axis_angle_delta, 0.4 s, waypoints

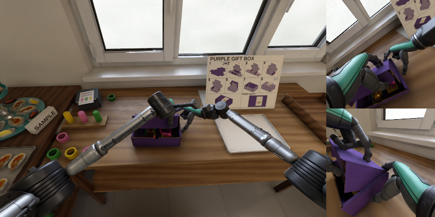R 567 -106 50, -20 62 -76, 88 45 14, 89, tips 15 -5 124, 23 99 125, 6 98 125, -10 40 66, -21 39 60. L 525 -63 131, 6 -12 -99, -100 6 -6, 54, tips 15 -11 125, 24 -80 126, 7 -81 125, -10 -40 67, -22 -39 59. Base. Head -3 40. Camera 118 -5 589, 72 -5 -70, -6 -100 0

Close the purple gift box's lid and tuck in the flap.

right position: 0.0 0.0 0.0; rotation: 0.50 -0.01 0.87 0.1; gripper: 8.8; thumb: 0.0 0.0 0.0; index: 0.1 -0.2 0.0; middle: 0.0 0.0 0.0; ring: 0.0 0.0 -0.1; little: 0.0 0.0 0.0
left position: -1.7 0.1 -2.5; rotation: -0.09 -1.00 0.00 10.1; gripper: 3.7; thumb: 0.0 -0.8 -0.1; index: 0.0 0.4 -0.1; middle: -0.1 0.5 0.0; ring: 0.0 0.0 -0.5; little: 0.1 0.0 -0.3
base: 0.0 0.0 0.0
